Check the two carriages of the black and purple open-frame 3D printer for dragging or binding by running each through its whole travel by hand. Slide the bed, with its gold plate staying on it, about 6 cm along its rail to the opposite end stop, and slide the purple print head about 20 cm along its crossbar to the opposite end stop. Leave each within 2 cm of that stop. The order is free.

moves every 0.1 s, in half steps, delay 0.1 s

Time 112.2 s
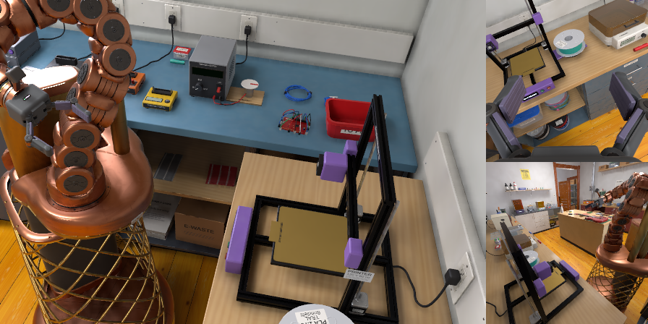C541 R424644428585529457451518415096e400605501

hold
R500504500500496500500
R502512499499488498500e476494474
R506524500499478496500e464490451
R510534499499470498500e436494444
R517540500498464501500e409504451
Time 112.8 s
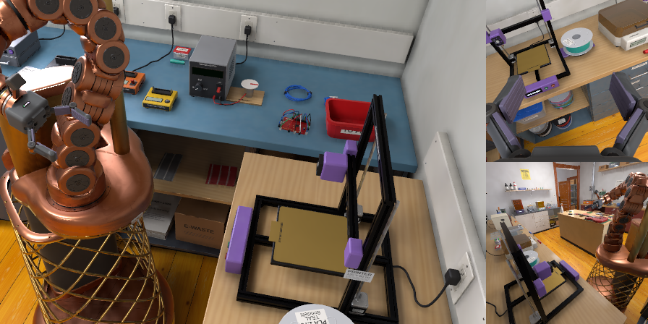C541 R425648428591527469464518409096e391603493

R523542498495464504500e402514456
R532544500492466507500e425516454
R539544501488468513500e460510451
R546544505484470516500e486504454
R550544504483472519500
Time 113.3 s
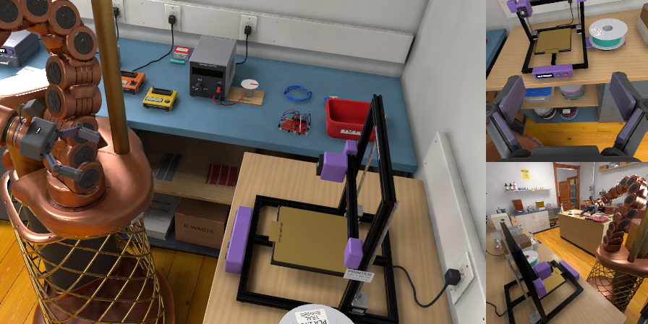C541 R432659428595532495491510401096e375606482

R554542509481474517500
R559540511481474517460
R562540514479474518460
R565540516478476516460
R566540519477476514500
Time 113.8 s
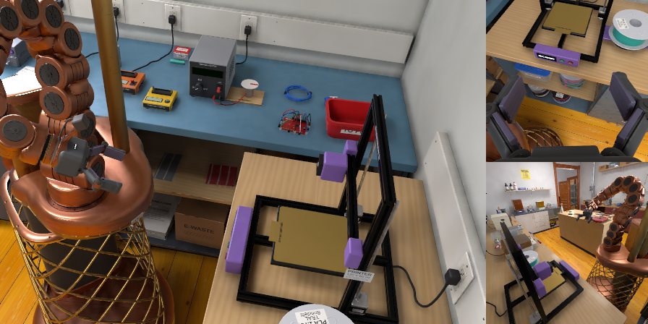C541 R449671431587547513519492402096e379607468

R567538521477476514500
R569538521475478513500
R568538525474478511460
R569538527476478510460
R571538526476480510460
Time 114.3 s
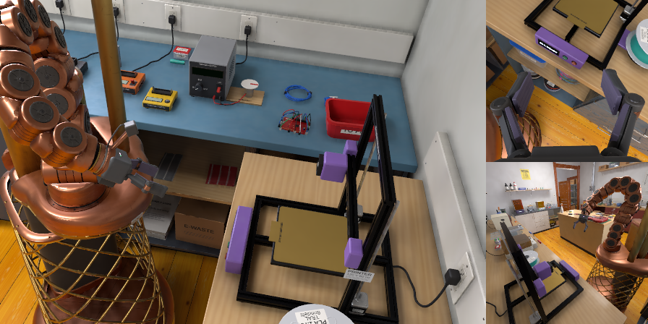C541 R466680436578559520540478411075e386607462

R572540530474480509460
R573542534473478507460
R576542535471478508460
R576544535470480506460
R575544540470482504466
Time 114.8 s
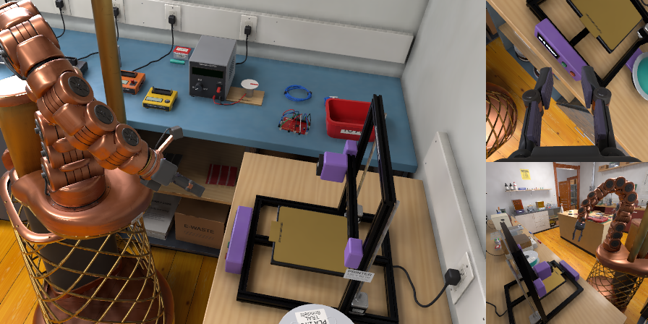C541 R485692445568570521560464428030e401608455

R574548542470482504500
R576550543468482505500
R576554543467482503500
R574554542466482501500
R573554540466484499500
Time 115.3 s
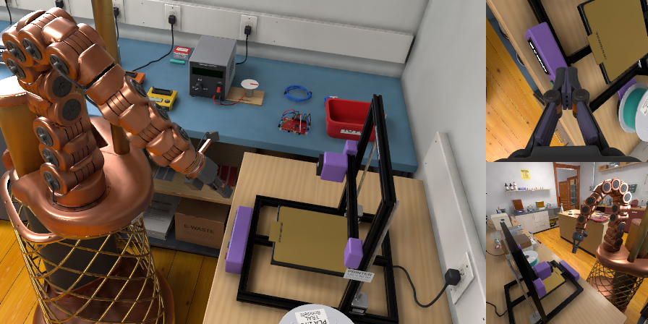C541 R507707456560579512574450455000e429613457

R572554536465484497500
R569556533465486497500
R562556525467488497500
R551544514472490497500
R539534503476494498500
